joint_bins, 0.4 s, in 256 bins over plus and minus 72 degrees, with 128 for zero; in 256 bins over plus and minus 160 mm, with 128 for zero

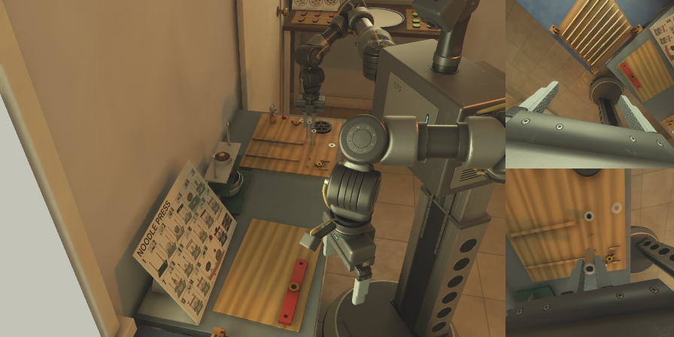R joints 80 111 -111 131 -64 -16 44, 160 -549 158, 1 0 -100, -88 48 -1, 19. L joints -40 142 44 95 -78 36 134, 516 391 472, 0 0 -100, 0 -100 0, 110. Torso joints 833. Base. Camera 831 888 1168, -23 -76 -61, -95 31 -4

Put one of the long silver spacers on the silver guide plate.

133 105 146 134 106 138 162 0 129 128 128 128 128 129 128 255 126 128 128 128
